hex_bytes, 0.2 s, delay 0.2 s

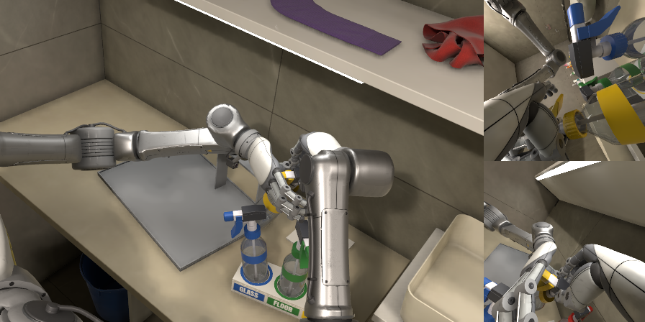R 186 650 783, -12 92 36, -22 -38 90, 16, tips 15 30 134, 26 62 135, 6 63 135, -11 47 60. L 211 680 764, 97 21 -14, 12 10 99, 104, tips 6 39 115, 25 -142 112, 7 -143 112, -11 -143 108. Base. Camera 976, 6 63 78, 99 -10 0

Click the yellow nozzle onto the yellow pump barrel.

7C97F3814800800800FC58008008008008008008008008008008008007F77D97B97FD7E680A000800800800800800800800800800800800800800800800
